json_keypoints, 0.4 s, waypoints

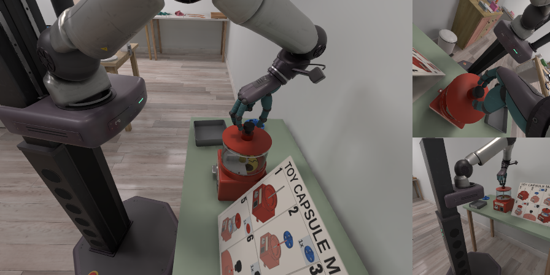R 481 97 981, 0 0 -100, -93 -37 0, 41, tips 15 19 125, 24 75 125, 6 75 125, -10 40 66, -21 39 59. Base. Camera 454 -388 1293, -15 77 -61, 98 22 3
{"arm": {"points": [480.8, 97.3, 1100.5, 509.8, 108.3, 980.6, 453.0, 85.7, 980.4], "thumb": [15.4, 18.7, 124.6], "index": [23.6, 75.0, 125.3], "middle": [6.3, 74.6, 125.0], "ring": [-9.8, 39.9, 66.0], "little": [-21.1, 39.4, 59.4]}, "base": [0.0, 0.0, 0.000]}

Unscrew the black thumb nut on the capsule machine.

{"arm": {"points": [481.1, 95.8, 1099.2, 506.5, 78.1, 979.3, 456.7, 113.8, 979.2], "thumb": [15.4, 18.1, 124.6], "index": [24.0, 74.9, 125.5], "middle": [6.2, 75.4, 125.0], "ring": [-9.8, 40.1, 65.4], "little": [-21.6, 40.1, 59.0]}}
